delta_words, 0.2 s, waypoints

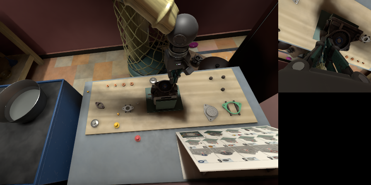R 99 491 337, 0 100 0, -99 0 -14, 4. Camera 670, -9 87 48, 99 10 0

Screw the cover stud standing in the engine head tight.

R right 5 cw 27 close 4
